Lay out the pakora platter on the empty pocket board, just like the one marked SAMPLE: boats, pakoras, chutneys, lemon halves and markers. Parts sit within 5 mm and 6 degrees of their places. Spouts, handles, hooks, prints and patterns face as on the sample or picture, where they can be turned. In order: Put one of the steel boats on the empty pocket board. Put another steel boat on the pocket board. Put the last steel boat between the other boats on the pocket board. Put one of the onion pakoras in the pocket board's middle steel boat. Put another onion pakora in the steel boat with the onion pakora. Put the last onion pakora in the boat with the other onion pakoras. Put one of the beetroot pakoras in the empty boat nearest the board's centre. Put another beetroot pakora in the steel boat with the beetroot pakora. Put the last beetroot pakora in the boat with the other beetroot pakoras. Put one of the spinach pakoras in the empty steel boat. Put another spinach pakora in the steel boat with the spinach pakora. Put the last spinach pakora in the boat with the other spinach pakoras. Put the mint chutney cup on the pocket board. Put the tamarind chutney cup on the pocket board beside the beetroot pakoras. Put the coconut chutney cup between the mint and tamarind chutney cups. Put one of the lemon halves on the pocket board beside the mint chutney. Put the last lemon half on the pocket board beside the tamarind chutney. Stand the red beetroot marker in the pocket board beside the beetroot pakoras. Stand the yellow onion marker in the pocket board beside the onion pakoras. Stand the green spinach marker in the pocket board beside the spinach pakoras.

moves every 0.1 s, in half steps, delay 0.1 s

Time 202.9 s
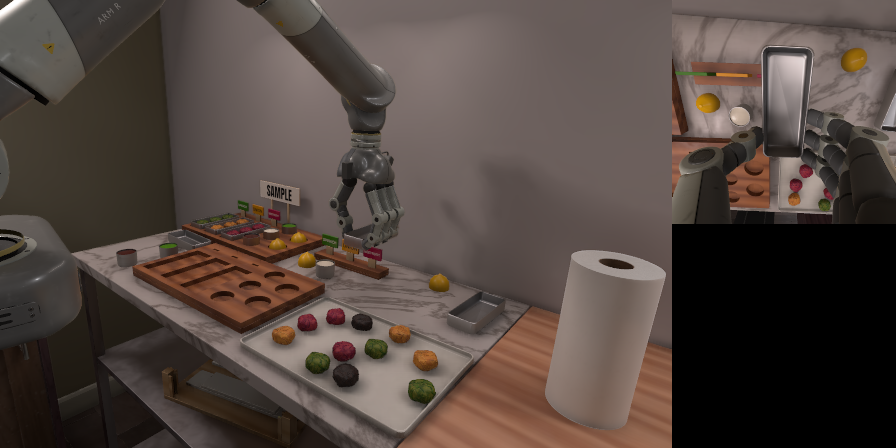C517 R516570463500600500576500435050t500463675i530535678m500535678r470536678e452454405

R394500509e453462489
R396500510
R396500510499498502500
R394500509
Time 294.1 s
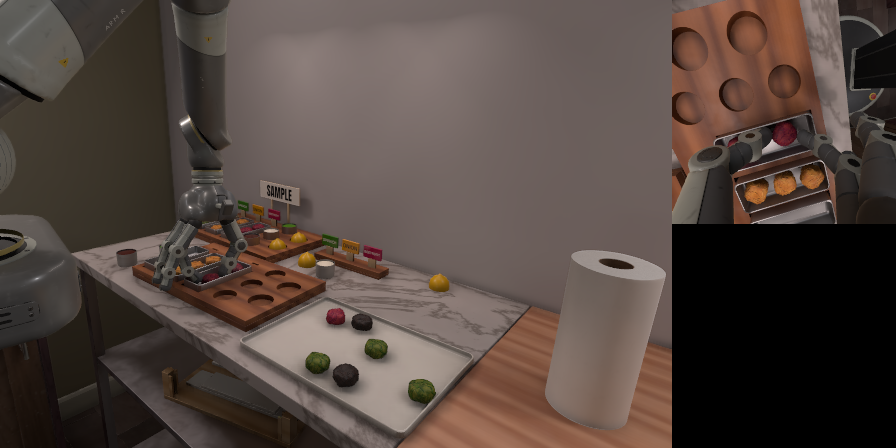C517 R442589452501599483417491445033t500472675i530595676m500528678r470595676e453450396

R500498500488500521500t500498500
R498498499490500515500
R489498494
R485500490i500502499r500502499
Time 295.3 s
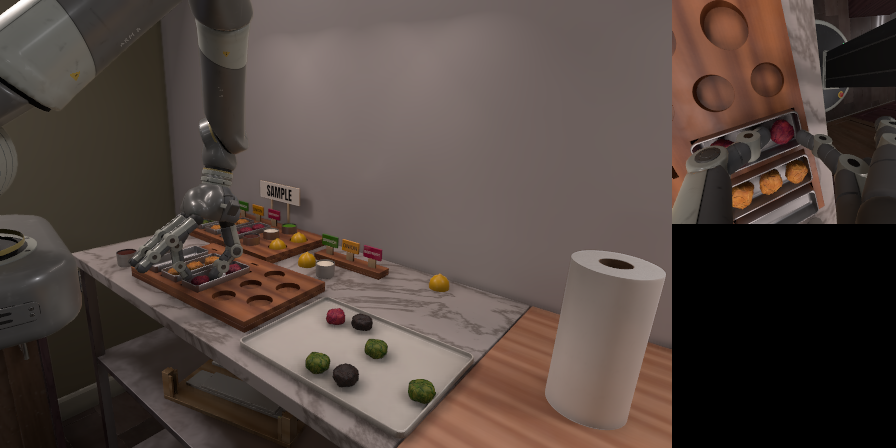C517 R438589450485595473420473446034t500470675i530618663m500527677r470618663e460456396

R502492501
R502476501m500505501
R505458498t500497501i500503498m500502500r500503498
R523446489503504499500i500504497m500500499r500505496
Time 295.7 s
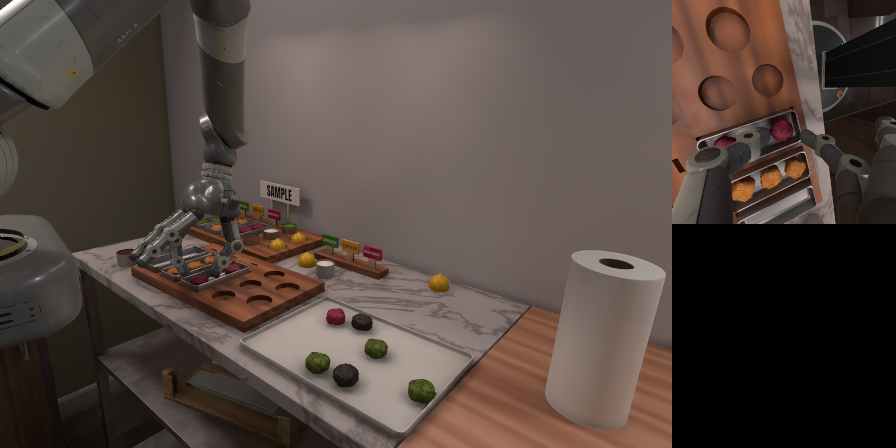C517 R438583450485595473420473446040t500469675i530619662m500532679r470619662e458453394

R546446479504506495500i500505496m500499499r500505496
R570464468507508494500r500503497
R584484463508508495500t500499500i500503498r500503497e498484442
R592494460508508495500e506492445
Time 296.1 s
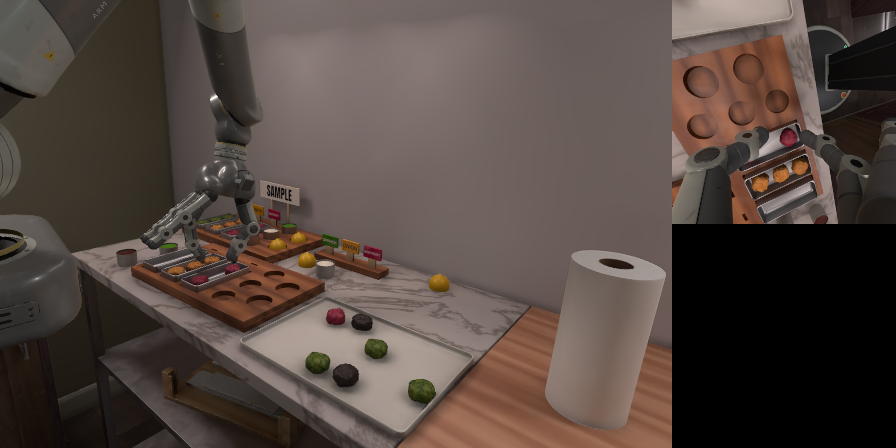C517 R450575445487597478417478449041t500467676i530623658m500531678r470622659e454447385

R594498460509510493500r500504496
R591500462509510493500i500501499
R592500460507510492500
R592500460507510492500r500503497
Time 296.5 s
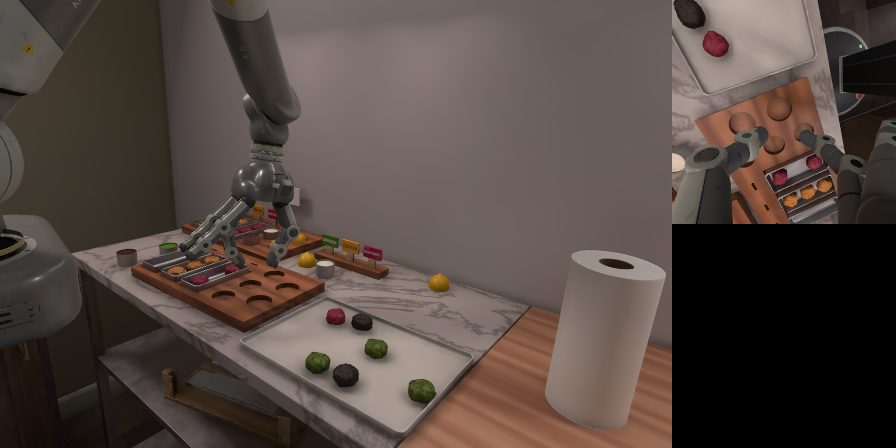C517 R470575436490599486412485454042t500467676i530623659m500531678r470621660e455445373

R591500462509508493500
R589502461511510493500
R589506461511510493500
R587514462509508493500r500503497
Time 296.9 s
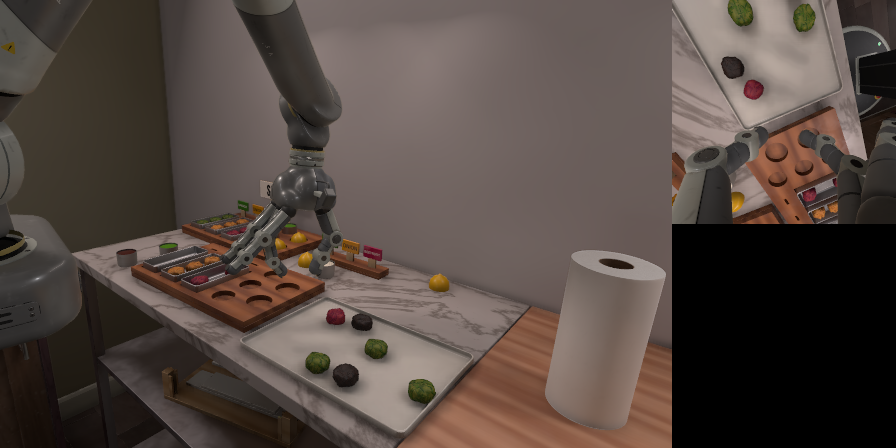C517 R493576427495600495408493461042t500467676i530623658m500531678r470620661e458446362

R577526465507508494500
R551534478506506496500
R523534489r500503497
R507520498
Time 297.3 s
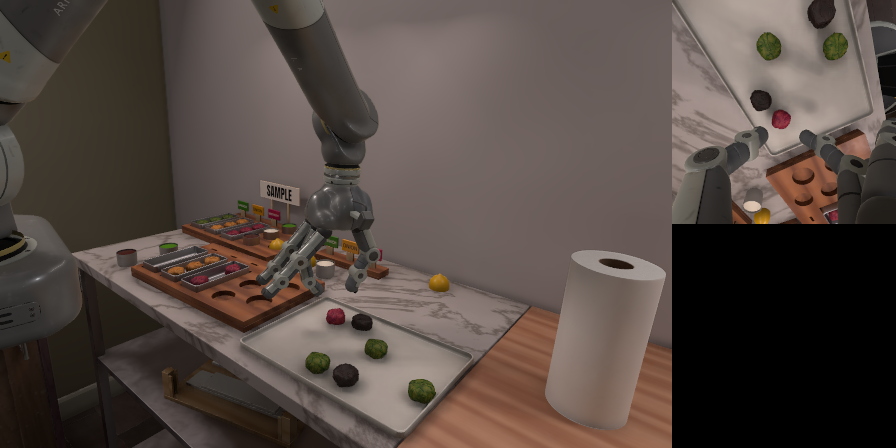C517 R505581421497600499407497464042t500467676i530623658m500531678r470619662e462450358

Rr500503497
Rr500507494
Rr500507494
Rr500508493
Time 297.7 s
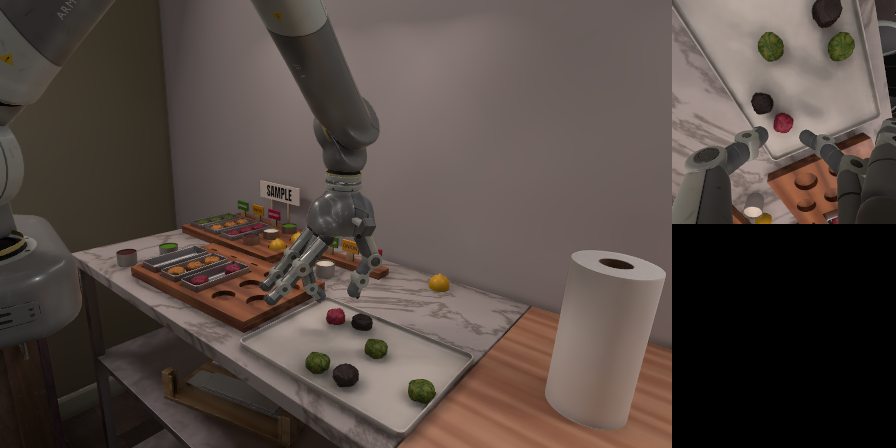C517 R505583421497600499407497464042t500467676i530623658m500531678r470620661e463452359

Rr500503497
hold
hold
R498520499
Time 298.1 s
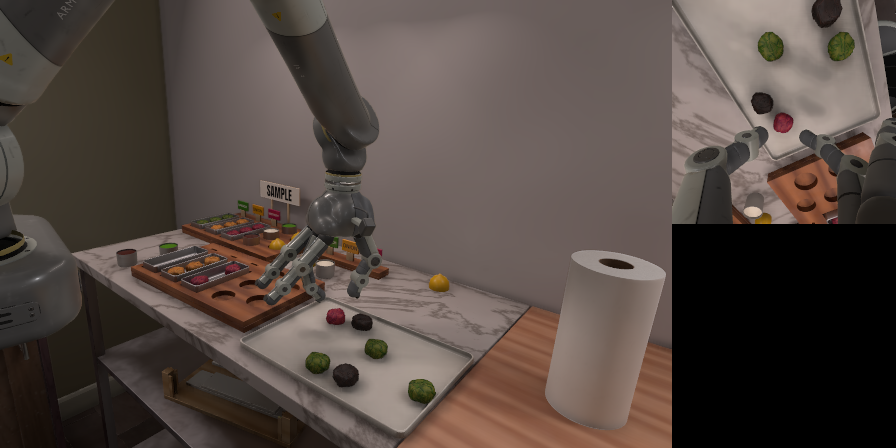C517 R505583421498600499407497464042t500467676i530623658m500531678r470625657e463451359

R498538499500502500500
R500544500
R500538500
R500522500
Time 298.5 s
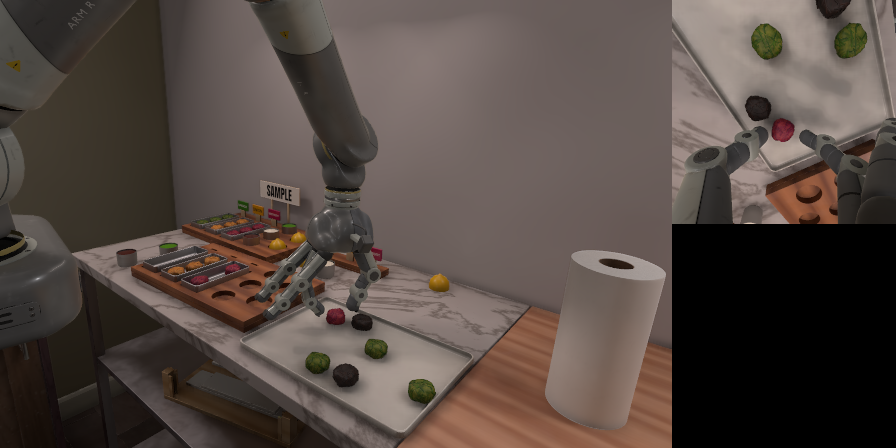C517 R505592421497600499406497465042t500467676i530623658m500531678r470625657e468456360

R500508500t500505500m500496500
Rt500513500m500488500
R500502500
Rt500501499i500501499m500499499
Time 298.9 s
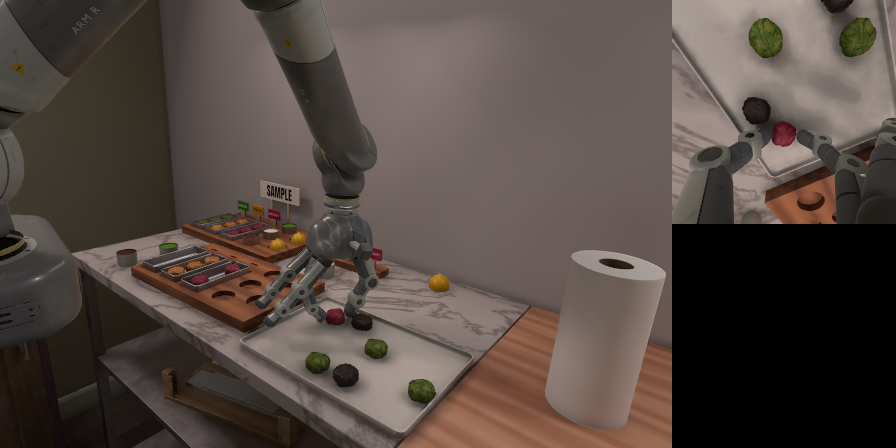C517 R505593421497600499406497465031t500472677i530623658m500527678r470625657e468456361

Rt500502498i500499500m500494497r500497503
Rt500505497i500496504m500490496r500493506
Ri500493506m500489497r500493506
R500496500t500508498i500492506m500489497r500492506
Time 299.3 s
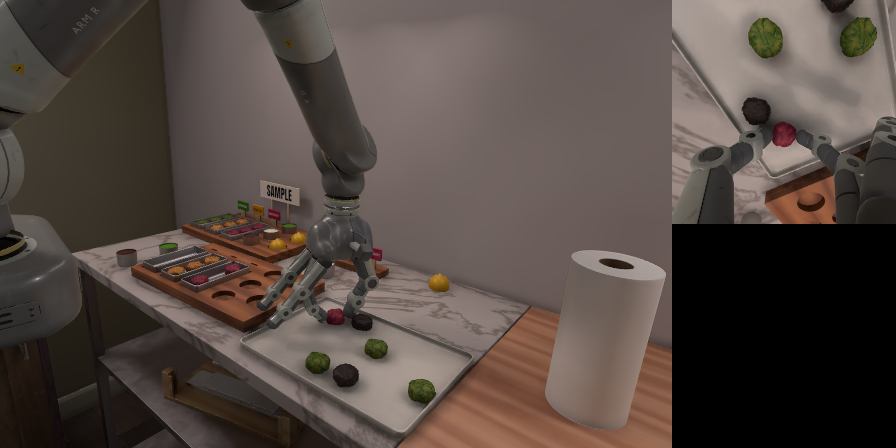C517 R505593421497600499406497465030t500473676i530618663m500526677r470619662e468456361

R499476502i500492506m500489497r500492506
R494452504i500494505r500492506
R470442517i500494504r500492505e466468494
R445444533500502500500i500497502r500492505
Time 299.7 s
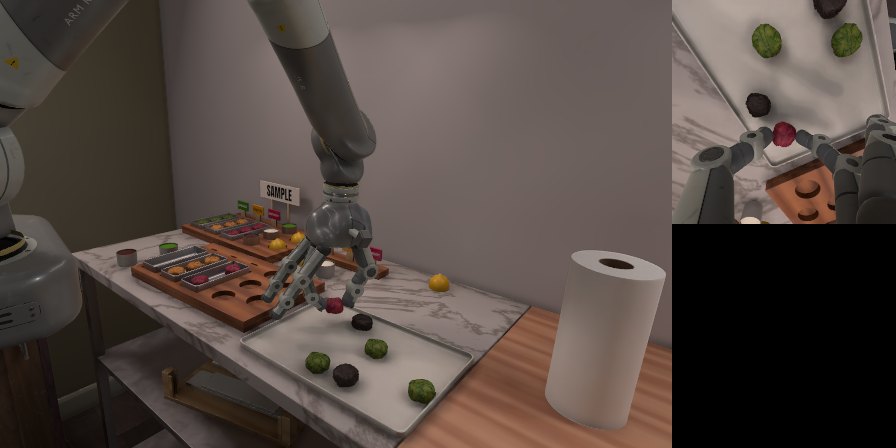C517 R504586422498600499406498465029t500473676i530611668m500525677r470611668e465453360

R424462544r500492505
R412482552500502500500r500492505
R408496553500504500500
R408500553
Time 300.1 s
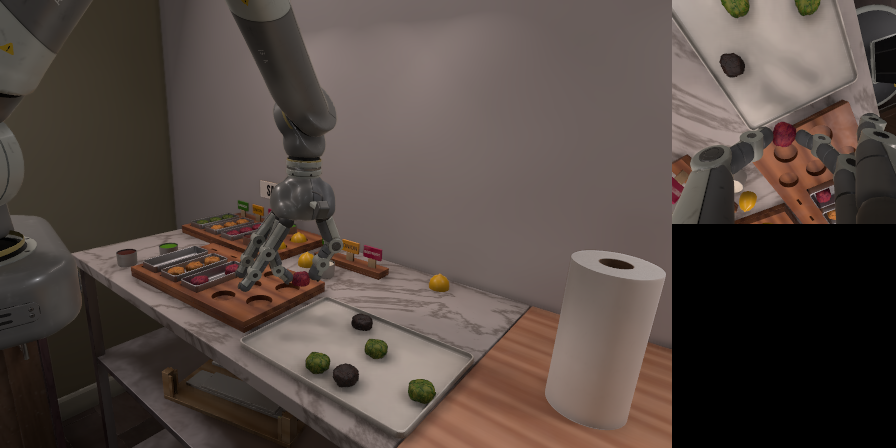C517 R487579432498600499406498467029t500473676i530606672m500525677r470602674e457446364

R408500553499502502500
R409500554501504503500
R409500556
R407500555500502500500
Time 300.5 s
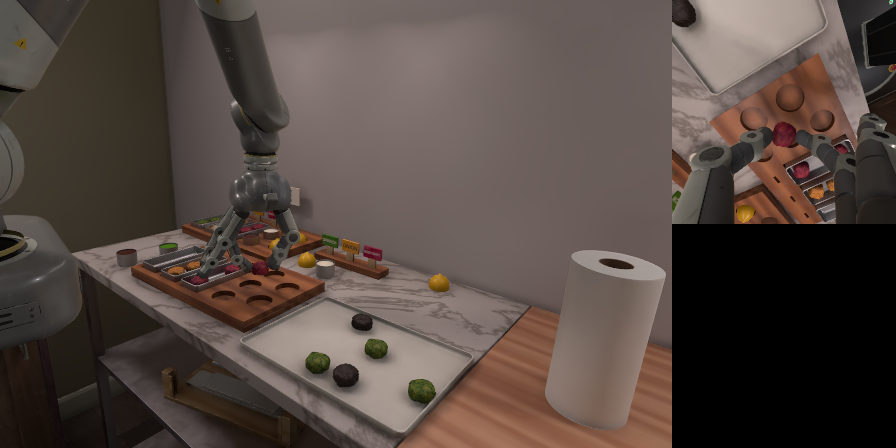C517 R466579444498600499405498470029t500473676i530606672m500525677r470600675e452443373

R410504552500502500500
R416508548
R437514536501502503500
R462518522
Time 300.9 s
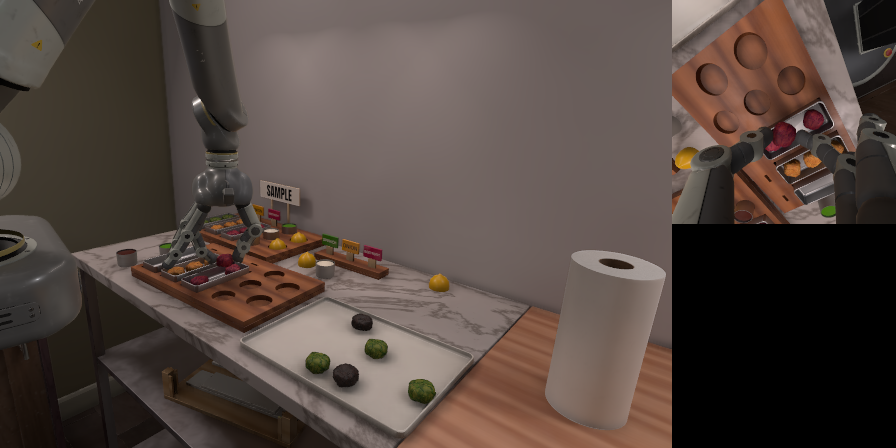C517 R446581456498600499404498471029t500473676i530606672m500525677r470600675e448443386

R483512511
hold
hold
hold
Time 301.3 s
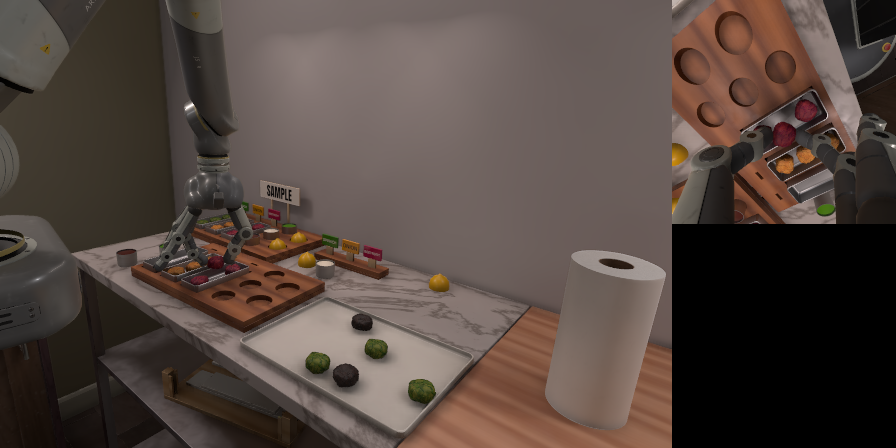C517 R444583457497600499404497472029t500473676i530606672m500525677r470600675e448444388

hold
hold
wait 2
R501510498t500506498m500491497r500499500
R500520496t500505499m500492498
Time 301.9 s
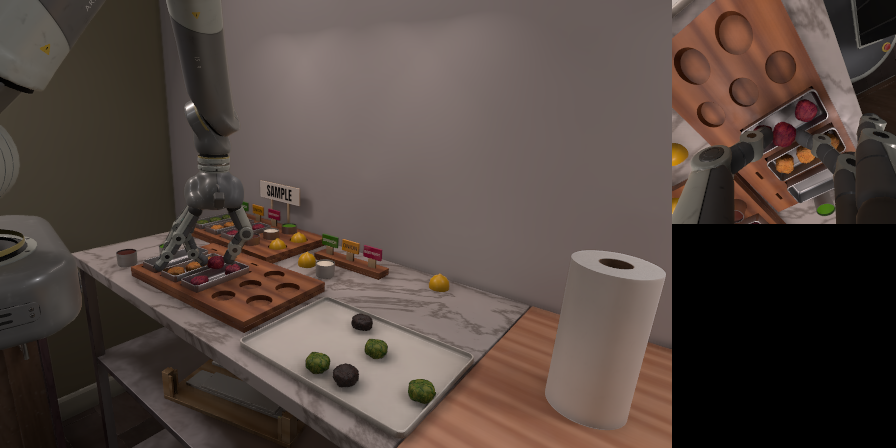C517 R444583457497600500404497471029t500473676i530606672m500525677r470599675e449444388

R500524496r500499500
R501522498t500504499m500493499r500498500
R500512500
Ri500504497m500493498r500500499
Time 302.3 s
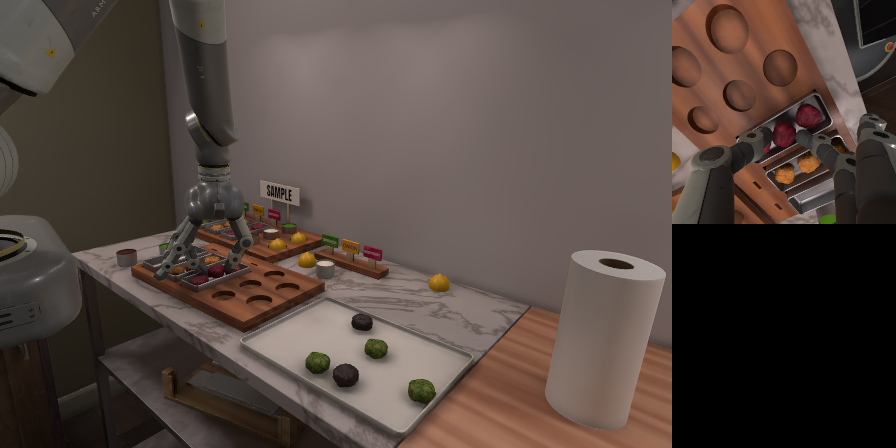C517 R444588457497600500404497471029t500473676i530606672m500526678r470597675e450446390

R501502498i500505496m500494498r500503499
Ri500506496r500504498
Rt500503499i500505497m500495499
R501500498t500501500i500501499m500498500r500499500
Rt500499500i500497502m500501500r500497501
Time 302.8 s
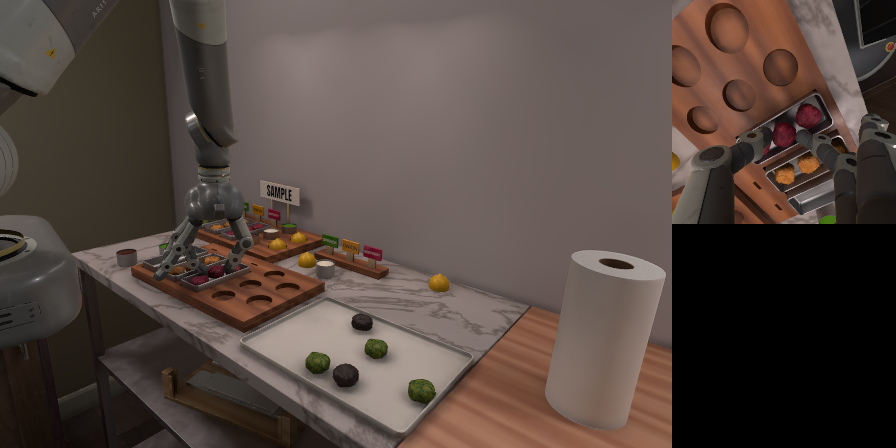C517 R444588457497600500404497471030t500473676i530608670m500526678r470600673e450446390

Rt500497500i500497502m500502500
R501496498t500496500i500498502m500503500
R501474498i500499501
R496452500500504500500t500501500i500517487m500498500r500527483
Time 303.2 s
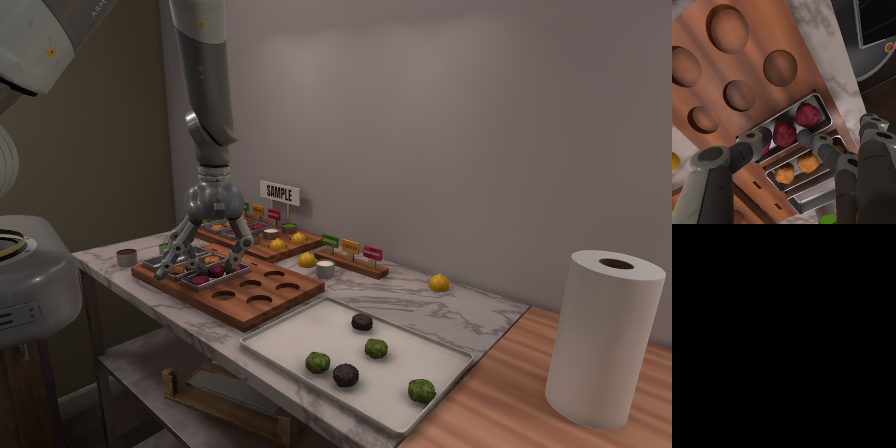C517 R444587456497600499404497471034t500471676i530605672m500528678r470597674e450446390

R468442505501512498500t500505499i500516488m500493498r500524486e463470480
R436448510499522497500t500506499i500509493m500492498r500511494
R412474514499530497500t500504500i500508493m500496500r500508493
R407502514499532497500t500503501m500498502
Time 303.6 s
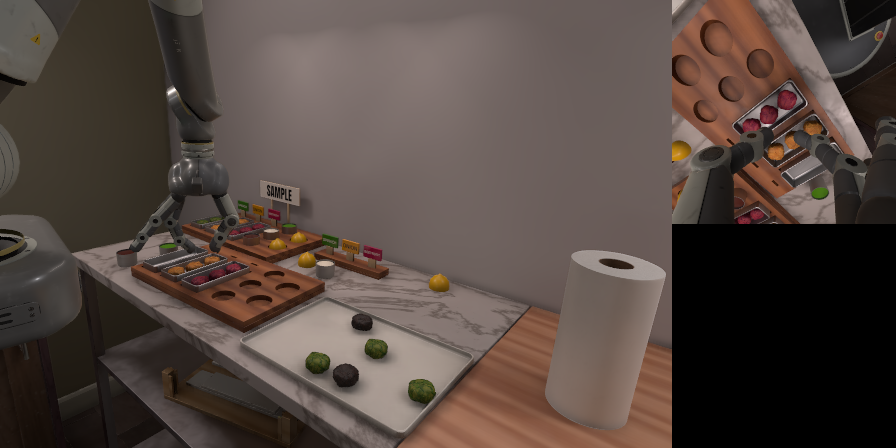C517 R431575458499600500401499487024t500475675i530619662m500522677r470618663e439438387

R434526510499524497500t500503501m500498502
R466534504501512498500t500504500m500496500
R487524501502504501500t500502500i500501500m500496499r500500501
Rt500505499i500494505m500493498r500494505
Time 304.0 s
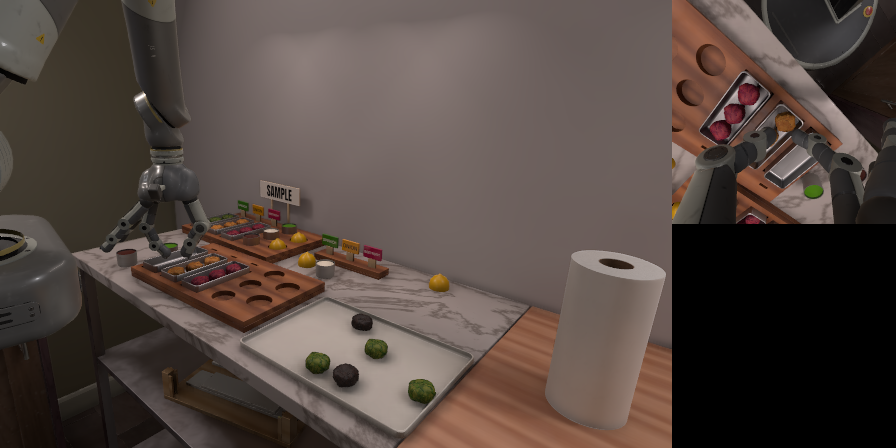C517 R422581460501600500400501499018t500478676i530625657m500519678r470625657e436439395

Rt500501500i500499500m500498500r500499501
Rt500504499i500498501m500495499r500498502
Rt500499500i500503497m500502501r500503497
Ri500503497r500505496
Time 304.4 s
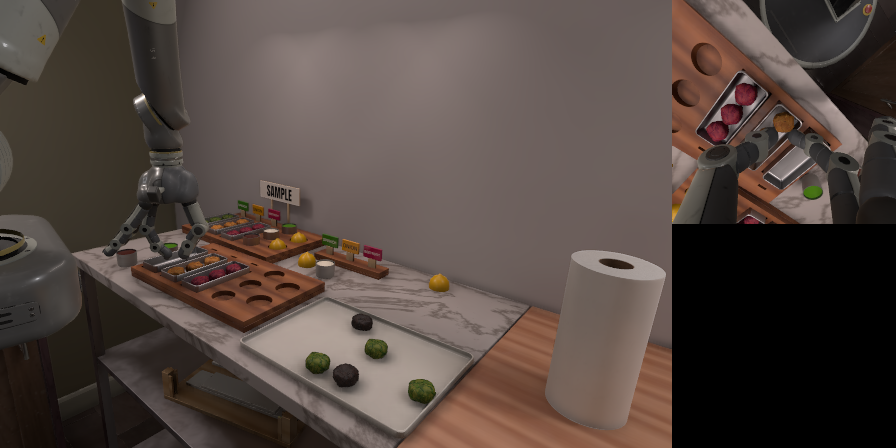C517 R422581460500600500400500499011t500481675i530617663m500515677r470620661e436439394

Rt500499501r500505496
Ri500505496
R500502500r500503497
R501510498i500505496
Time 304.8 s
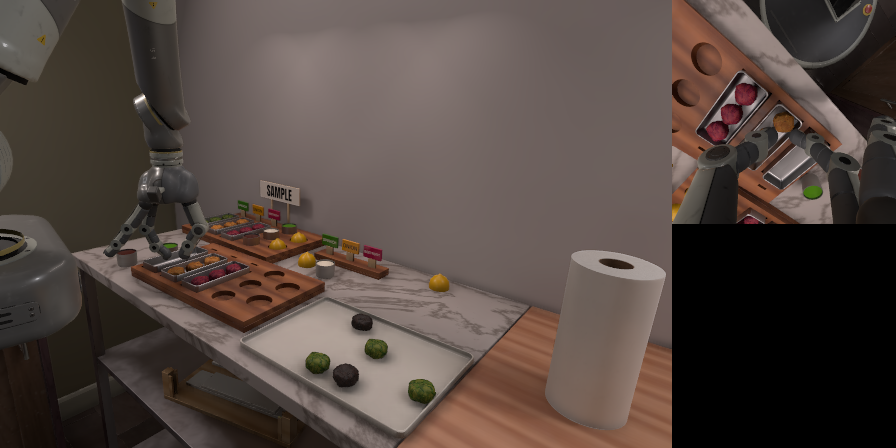C517 R422581460500600500400500498015t500480676i530617663m500517678r470624658e436439394

R501520498i500505496
R501522498i500504496
R499518497
R501514498i500504496
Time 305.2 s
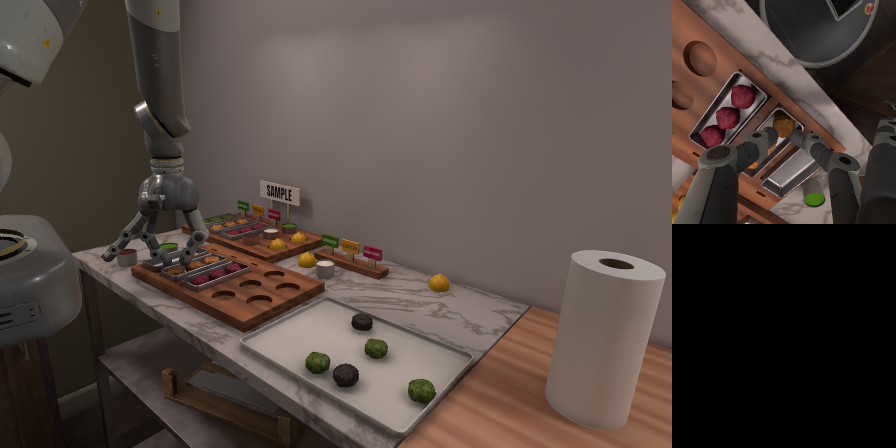C517 R422585459500600500400500498015t500480676i530621660m500518678r470625657e437440397

R500512500
R502508501
R504502501
hold
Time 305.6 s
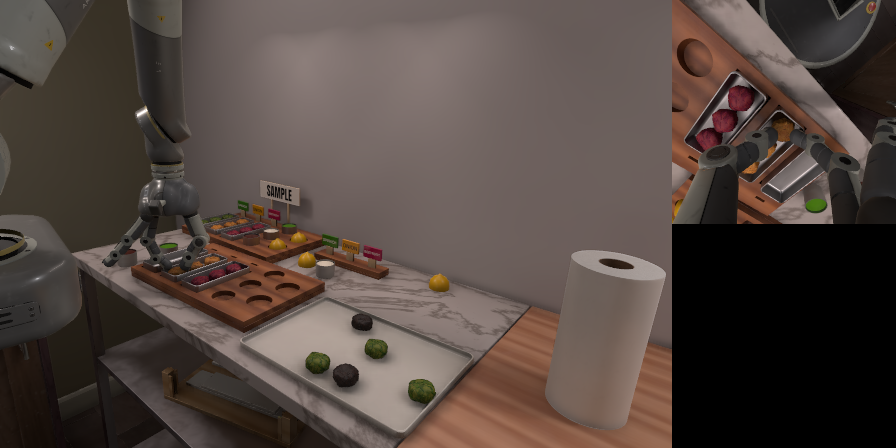C517 R422587459500600500400500498015t500480676i530621660m500518678r470625657e438442398

R504500501
hold
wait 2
Rt500500499
R501494498
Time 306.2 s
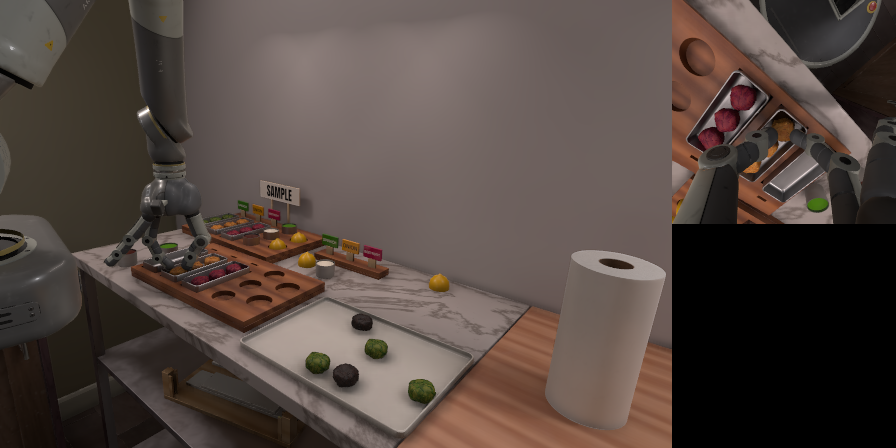C517 R423587460500600500400500498015t500480676i530621660m500518678r470625657e438442398

R501480498m500501500
R500472500
R500472500t500500501m500501500
R500480500499500502500m500499500
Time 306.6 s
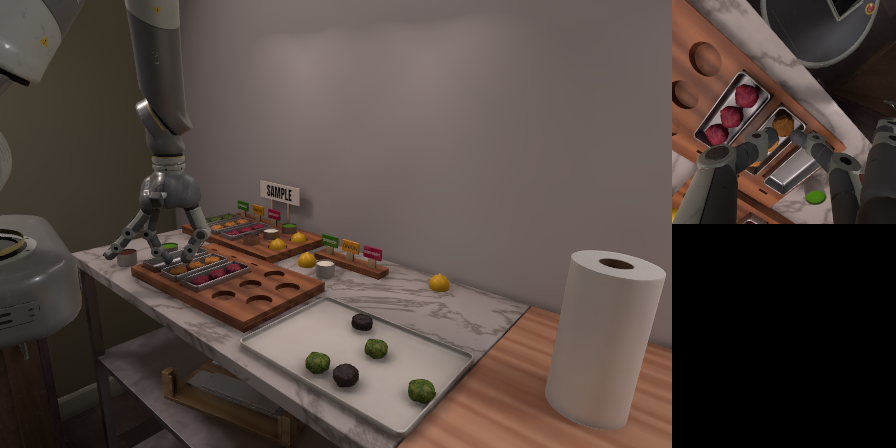C517 R423583460500600500400500498016t500480675i530621660m500519678r470625657e437440396

Rm500499500
hold
hold
hold
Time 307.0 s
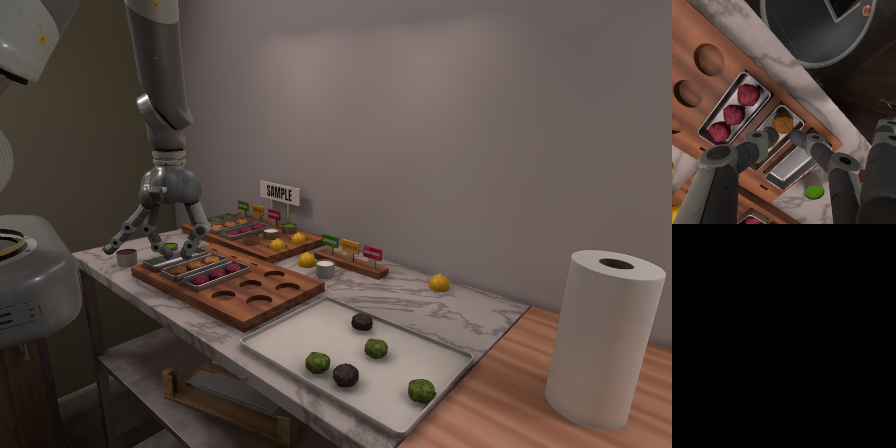C517 R423581460500600500400500498015t500480676i530621660m500518678r470625657e437439394

hold
R519496488500502500500
R542492473500504500500t500496500m500504500
R566492456500508500500t500488500i500505496m500512500
R582496447500510500500t500487500m500513500
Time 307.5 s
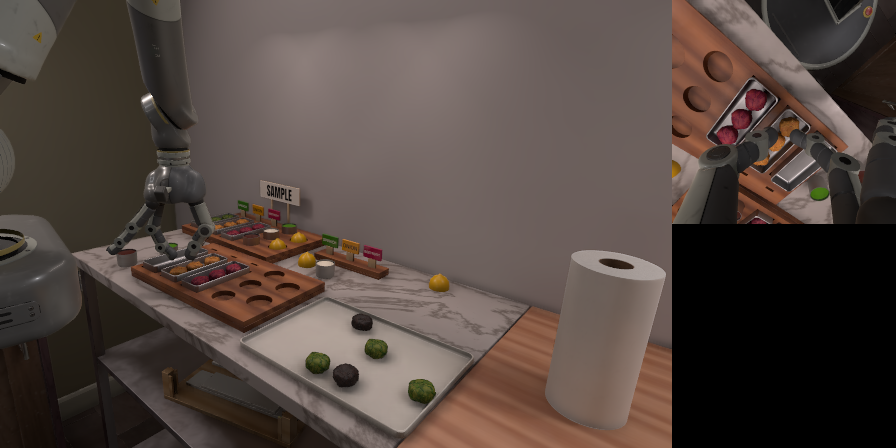C517 R429580455500600500400500501018t500478676i530621660m500520678r470625657e437437388

R588500443500510500500i500503497
R590500442500510500500
R590500442500510500500
R591500440500510500500
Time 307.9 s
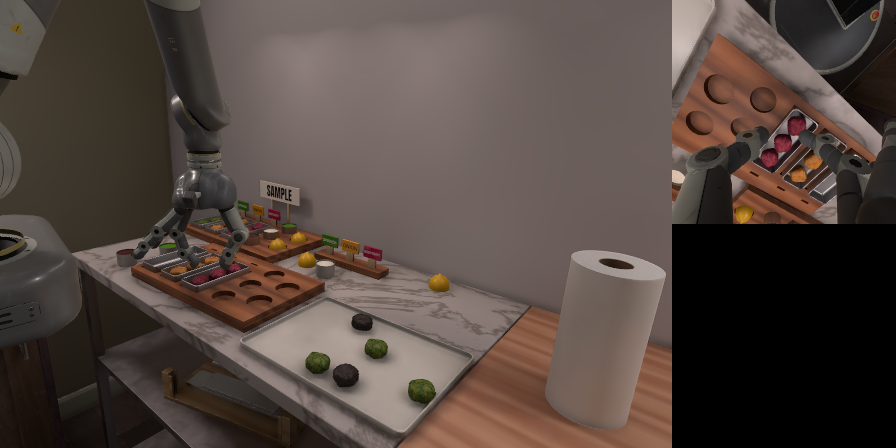C517 R446580445499600500400499507040t500467676i530625657m500531678r470625657e439436379

R591500440500512500500
R590500442498512499500
R589500444498510499500
R590500442500510500500
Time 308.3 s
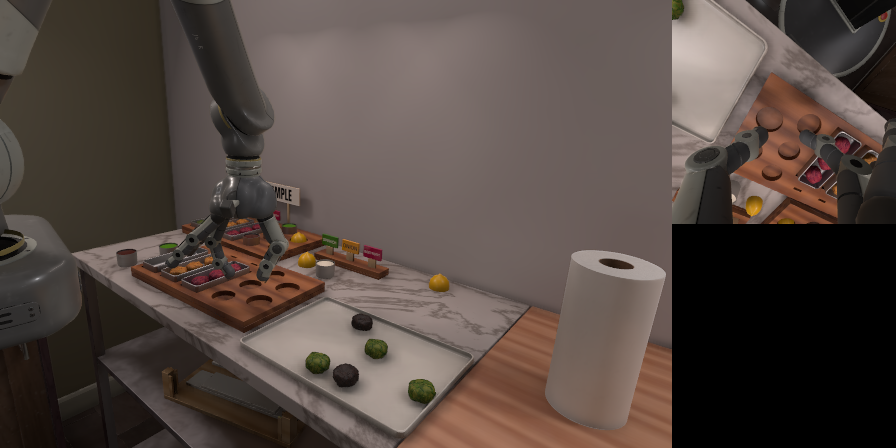C517 R466580432498600501401498516042t500467676i530625656m500531678r470625657e442437370

R591500440500510500500e525514460
R590500442498510499500e527516463
R590500442498512499500
R590498442499512497500
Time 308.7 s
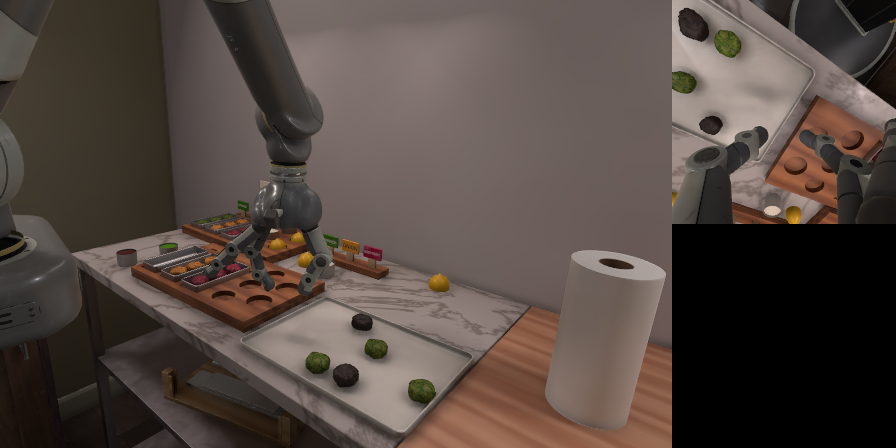C517 R486580419498600501403498523042t500466676i530625656m500531678r470625657e448440361

R590500442501510498500
R589500444500510500500
R589504444500510500500
R582508447498510499500
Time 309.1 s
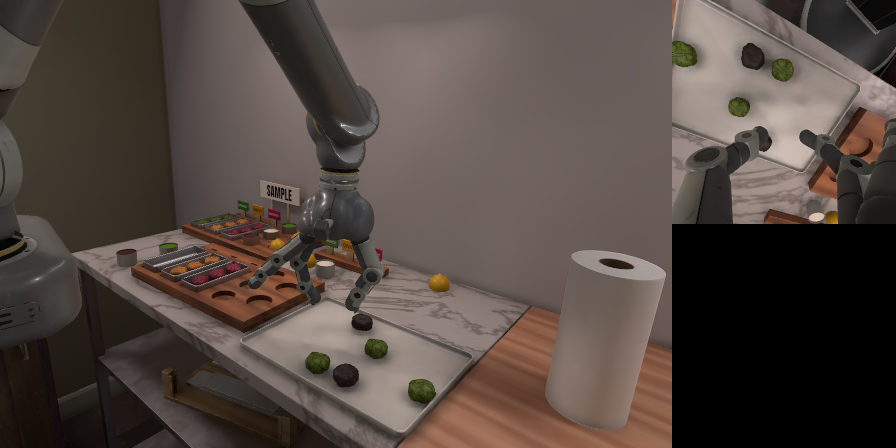C517 R506580406498600501405497531042t500466676i530625656m500531678r470625657e454444354

R560514459498508499500
R537518475
R517512489
R505504498
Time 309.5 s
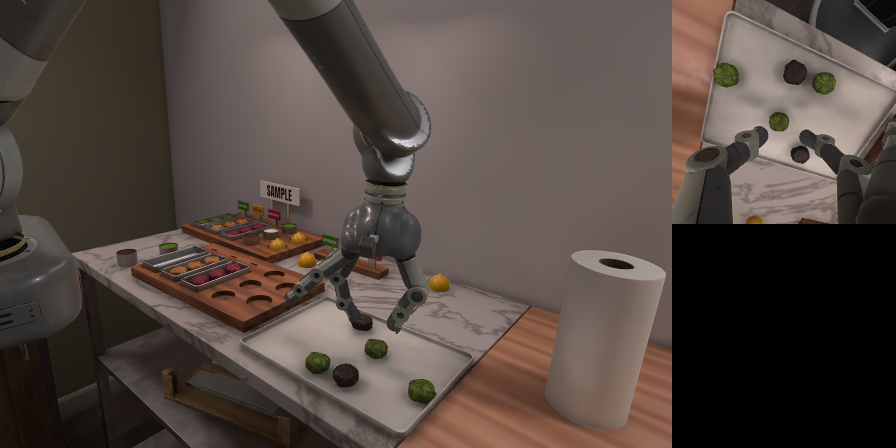C517 R520583397497600501407497536042t500466676i530625656m500531678r470625657e461450350

hold
hold
hold
R499520502
